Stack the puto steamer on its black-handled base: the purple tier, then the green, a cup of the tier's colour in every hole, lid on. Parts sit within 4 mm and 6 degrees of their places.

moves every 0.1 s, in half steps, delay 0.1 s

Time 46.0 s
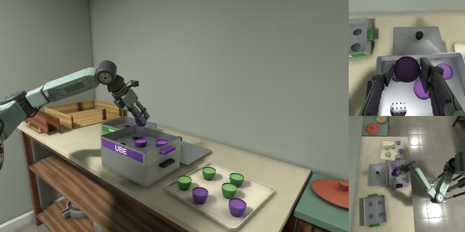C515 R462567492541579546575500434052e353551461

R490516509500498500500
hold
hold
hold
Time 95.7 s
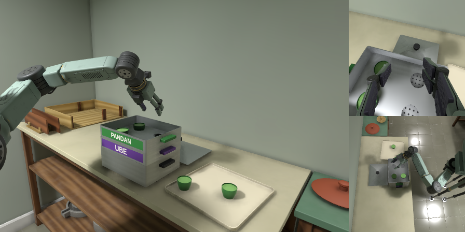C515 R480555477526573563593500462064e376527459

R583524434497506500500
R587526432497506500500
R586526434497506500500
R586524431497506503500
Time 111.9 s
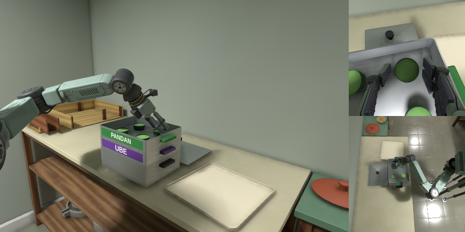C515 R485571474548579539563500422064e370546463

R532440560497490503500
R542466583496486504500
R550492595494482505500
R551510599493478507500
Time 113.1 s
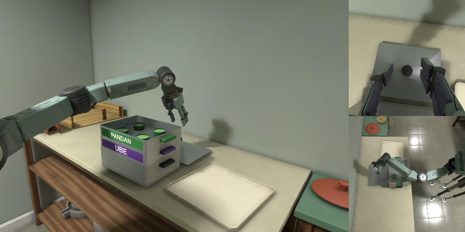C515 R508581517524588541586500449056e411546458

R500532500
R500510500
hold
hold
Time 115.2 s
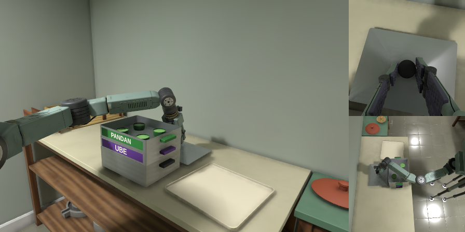C515 R507600515523588541587500452035e408555460

hold
hold
R500482500
R500462500
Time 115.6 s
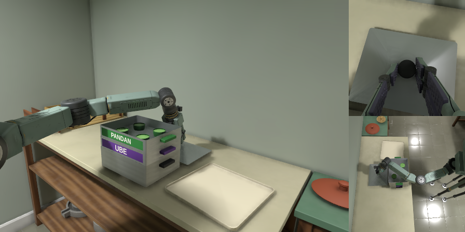C515 R507600515523588541588500452035e408555460

R500432500
R500412500
R500394500
R501384499
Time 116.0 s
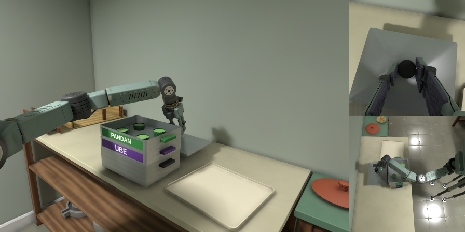C515 R507586516523589540587500452035e410549459

R500380500
R499380499
R492384494501498499500
R484392482
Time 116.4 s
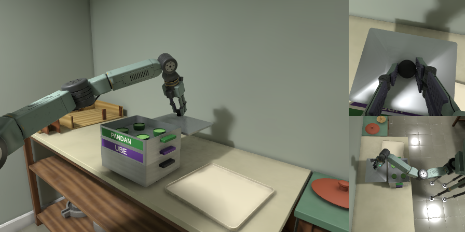C515 R507559515523589540588499452035e415534454

R466416466
R452446452501498501500
R451474455
R464490466499498501500
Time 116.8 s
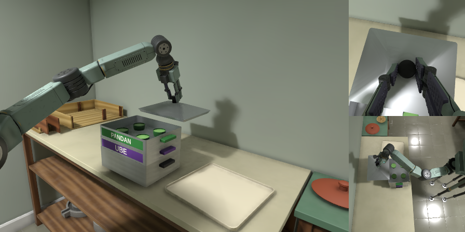C515 R500546508522588542588500453035e409528454

R483498481
hold
hold
hold
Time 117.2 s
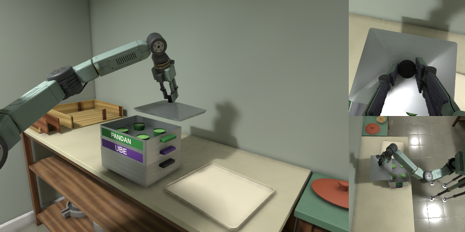C515 R496546504522588541588500453035e403527456

R488500489
R476500476
R461498460
R448498448
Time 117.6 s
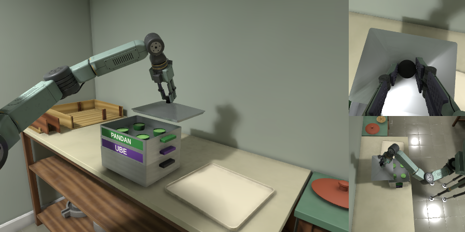C515 R493546501522588542589500453035e400527457

R437498436e429504510
R429498427e424508509
R425498422
R423500424497500500500
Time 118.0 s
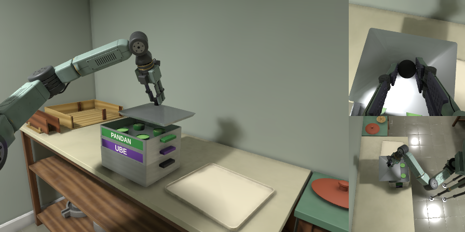C515 R480546488522588542588500453035e385528459

R431508433
R445520445
R469528466
R487532485
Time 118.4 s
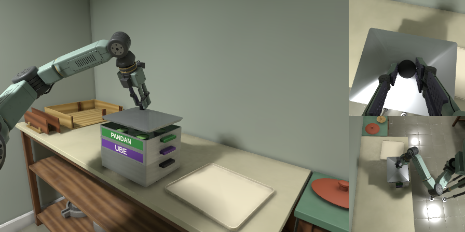C515 R467549475523588541588499453035e371529459

R497528497
R500522500
R499518499
R499516499
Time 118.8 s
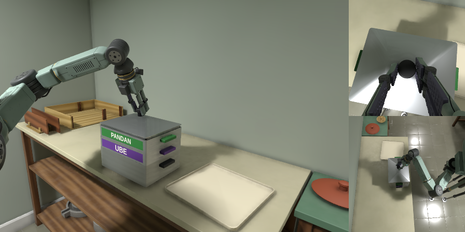C515 R466554474522588541588499453035e369531460

R500510500
hold
hold
R500498500
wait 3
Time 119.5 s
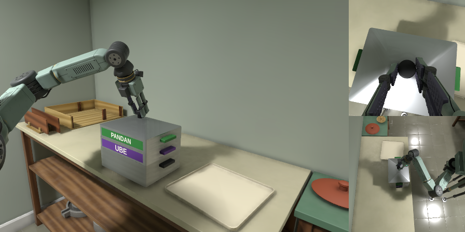C515 R466556474522588541588499453035e368532460

R500500500500500500535
hold
hold
hold
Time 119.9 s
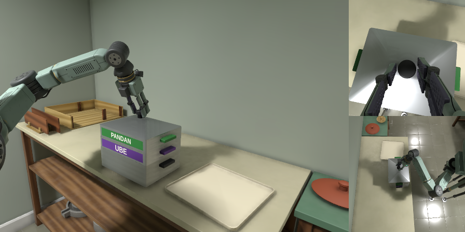C515 R466556474522588541588499453051e368532460

hold
hold
hold
hold
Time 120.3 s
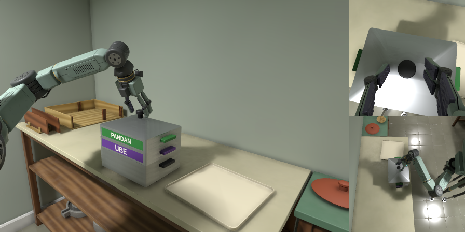C515 R466556474522588541588499453070e368532460

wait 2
R500494500
R500480500
R497462494
R491440481
R482428468
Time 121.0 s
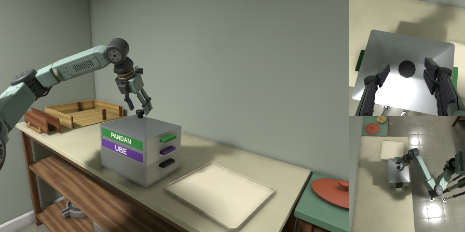C515 R466552474522588541588499453070e369530459

R473432452
R470446446
R475462455
R483474469
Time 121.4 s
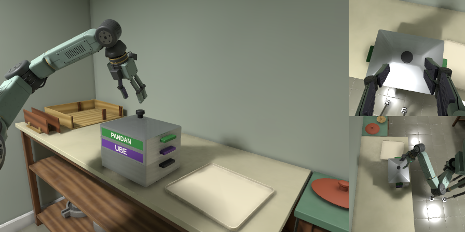C515 R461538465523588541588499453070e367523456

R494490487
hold
hold
hold
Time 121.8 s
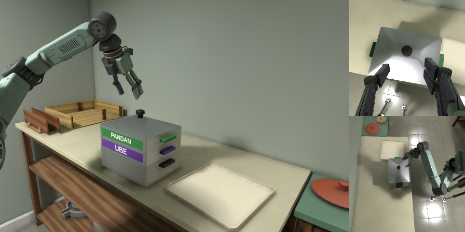C515 R459535461522588541588499453070e367521455

hold
hold
hold
hold
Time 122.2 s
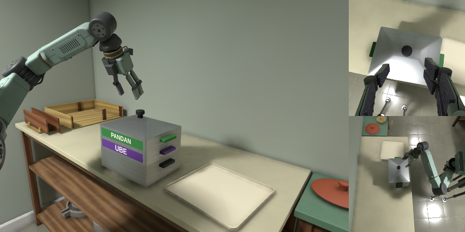C515 R459535461522588541588499453070e367521455

hold
hold
hold
hold
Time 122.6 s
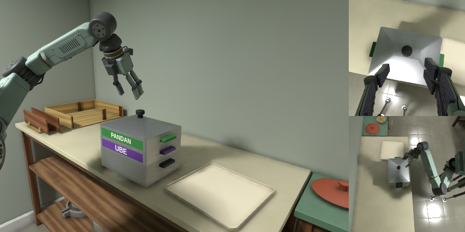C515 R459535461522588541588499453070e367521455

done
